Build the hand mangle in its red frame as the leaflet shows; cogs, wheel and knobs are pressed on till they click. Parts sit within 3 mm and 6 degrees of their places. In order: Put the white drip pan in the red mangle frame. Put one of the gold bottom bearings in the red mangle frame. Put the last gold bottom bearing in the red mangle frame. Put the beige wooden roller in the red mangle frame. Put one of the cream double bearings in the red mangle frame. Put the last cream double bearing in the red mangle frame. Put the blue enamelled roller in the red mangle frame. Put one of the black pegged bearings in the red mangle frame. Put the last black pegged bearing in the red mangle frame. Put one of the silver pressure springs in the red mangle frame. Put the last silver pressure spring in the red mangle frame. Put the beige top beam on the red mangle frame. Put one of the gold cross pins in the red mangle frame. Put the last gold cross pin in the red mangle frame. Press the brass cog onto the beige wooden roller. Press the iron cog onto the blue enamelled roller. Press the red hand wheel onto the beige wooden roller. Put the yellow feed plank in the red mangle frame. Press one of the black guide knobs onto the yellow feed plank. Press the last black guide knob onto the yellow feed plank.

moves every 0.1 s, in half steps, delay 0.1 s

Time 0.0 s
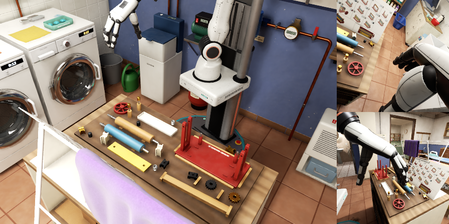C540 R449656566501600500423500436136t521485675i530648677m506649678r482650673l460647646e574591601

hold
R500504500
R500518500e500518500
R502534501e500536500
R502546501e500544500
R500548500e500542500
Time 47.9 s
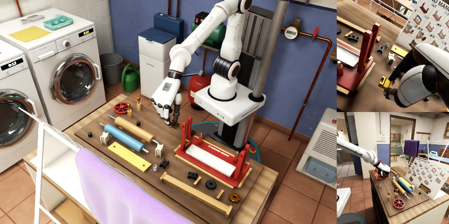C540 R508705479514598489441499419006t521547676i522585678m509564590r486560580l469560572e586609583

R534384464501474498500
R542388457501470498500
R550394448500464497500
R555402442500458497500
R562410435500454497500
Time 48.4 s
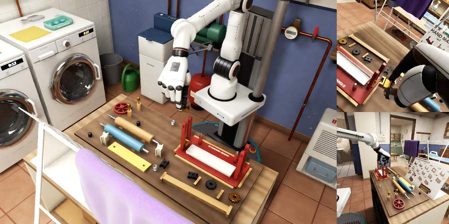C540 R518675467516599495465500406006t521547676i522585678m509564589r486560580l469560572e583609580

R567420429500452497500
R574432424500448497500
R575446422498444496500
R577464421498444496500
R577482421498446496500
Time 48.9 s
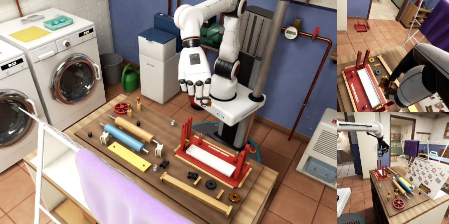C540 R537657448516599503512501401006t521547676i522585678m509564589r486560580l469560572e572612561

R578500419498446496500
R575516422498446496500
R577538424498446496500
R577556424498446496500
R568570434500452497500
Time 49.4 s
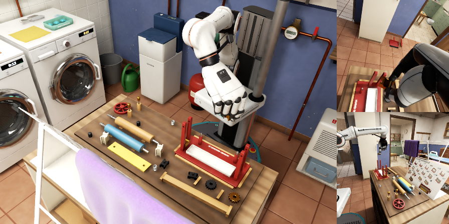C540 R557661427513599511559502419006t521547676i522585678m509564589r486560580l469560572e564625533

R558576442500460497500
R541568462498472496500
R525554477498482496500
R511528491
R504506498498498499500
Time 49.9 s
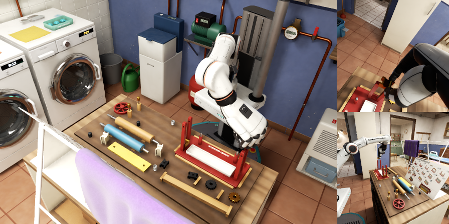C540 R568678415510598515579501439006t521547676i522585678m509564589r486560580l469560572e564637518

hold
hold
hold
R500498503
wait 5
R500496506
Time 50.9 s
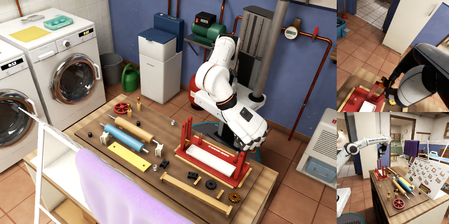C540 R568679414511598515579500439006t521547676i522585678m509564589r486560580l469560572e564638518

hold
hold
hold
R500502503501500498500
R500506503504500495500
R499506502
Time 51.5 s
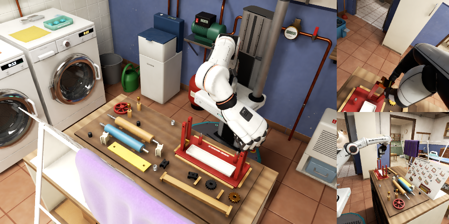C540 R569679415511598515579500439006t521547676i522585678m509564589r486560580l469560572e563638517

hold
R502498504
hold
hold
hold
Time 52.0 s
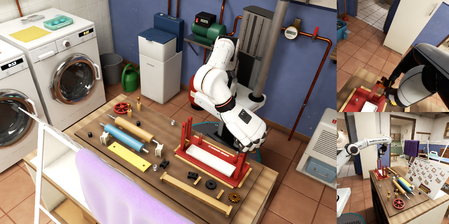C540 R569680415513598516579500439006t521547676i522585678m509564589r486560580l469560572e563639517

hold
R500506503t502513496i502487496r499501499
R499514504502500501500t502511497i502489497
R499524504t501509497i501490497
R500528503t501508498i501491498r500501500
R499532502507500495500t501507498i501492498
R497532500512500489500
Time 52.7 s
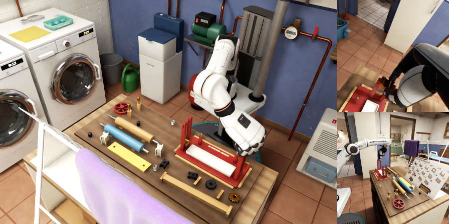C540 R568686415512598518579501439007t521546676i522586678m509564589r485561579l469560572e563639516

R495536496519500484500t501507498
R495534496523500483500t501506499i501493498
R496542499520500486500
R499552502514500491500
R500558503507500495500
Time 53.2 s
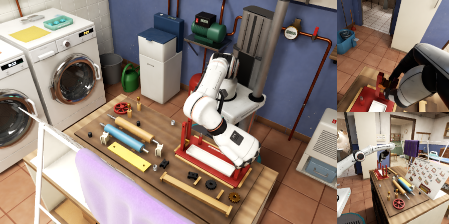C540 R568697414525591533579501439008t522546677i522586678m509564589r486561579l469560572e557657505

R500564503
R502564504
R502556504
R500542503
R500526503
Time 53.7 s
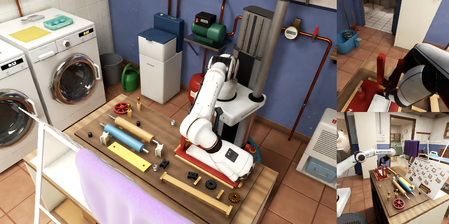C540 R568714415526590536580501439008t521546677i522586678m509564589r486561579l469560572e557657506

R500512503
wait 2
Rt500504499i500496499
Rt500501500i500499500
Rt500499500i500501500
Rt500498500i500501500
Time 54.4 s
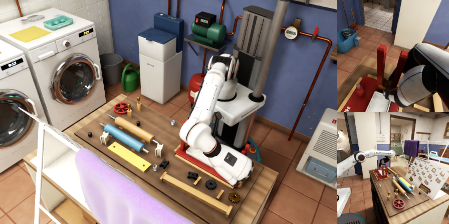C540 R568716415526590535579501439010t522544677i522588678m509564589r486561579l469560572e557656506

Rt500498500i500502500
Rt500497500i499503500
Rt500493500i499508500m500498504r500498503l501498503
Rt500489500i499512500m500500506r500499505l500498505
Rt500492500i500509500m500497508r500496506l501497508
Rm499499509r500498508l501498506
Rm499500507r500500505l501500504
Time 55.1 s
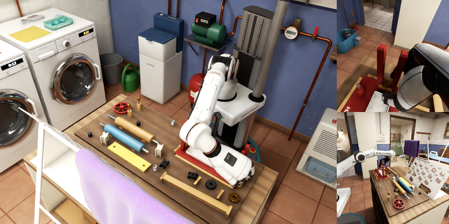C540 R568716415526590535579501439026t521533677i521600678m509561597r486558586l469556579e557656506

Rm500502505r500501505l501500502
Rm500500503r500500503l501500502
Rm500500503r500500503l500500502
Rr500499502l500500502
hold
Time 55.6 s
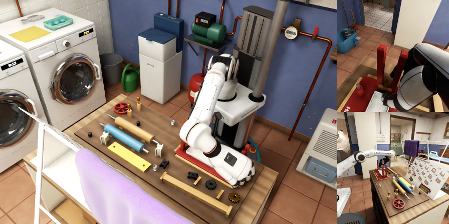C540 R568716415526590535579501439027t521532677i522601678m509561605r486557594l469556584e557656506

Rl501499501
hold
R500486503
R500460503
R500434503
R500418503
R502418504499500502500
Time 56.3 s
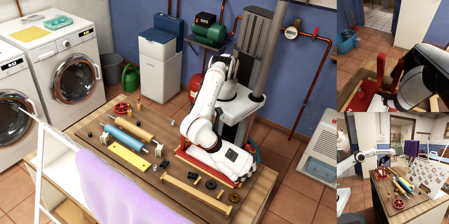C540 R568707414526590535579501439027t521532677i522601678m509561605r486557594l470555584e557657506

R503424505493500505500
R503434508485500511500
R505438512477500517500
R505440512472500520500
R493436515480504514500
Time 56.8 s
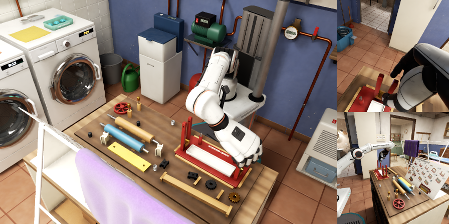C540 R568689415517596523579501439027t521532677i522601678m509561605r486557594l470555584e562640516

R477432520491510508500
R446436535496522502500
R422440554494532500500
R400452570493542502500
R395470573495546503500
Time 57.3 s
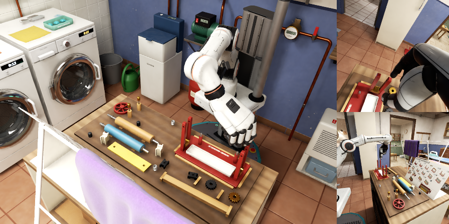C540 R555673423514598511566499425027t521532677i522601678m509561605r486557594l470555584e562625534

R389488576495548503500
R390500574495548506500
R388510575495548506500
R390516574496546507500
R390526574496546507500
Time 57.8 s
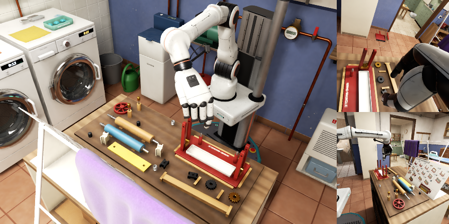C540 R525672442514599499526496403027t521532677i522601678m509561605r486557594l470555584e566614558

R396532571496546507500
R393542571498546509500
R394548570499546510500
R399554568499544510500
R402560564499542510500
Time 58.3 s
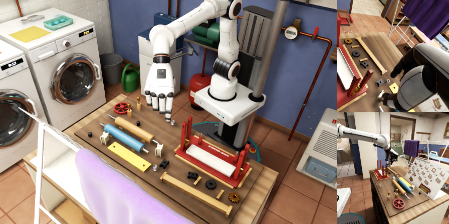C540 R496683461507599492483493402027t521532677i522601678m509561605r486557594l470555584e570611568

R405568561501540508500
R409574559502540510500
R416578554502538510500
R423578549501534508500
R439568540502526507500
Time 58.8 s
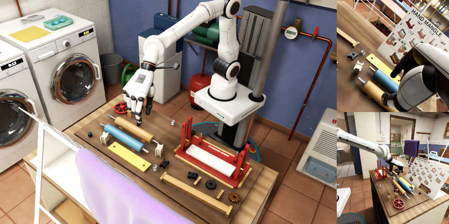C540 R471702477499600490449491415027t521532677i522601678m509561605r486557594l470555584e566611569

R457554529502520507500
R477530514
R493510505502504504500
hold
hold
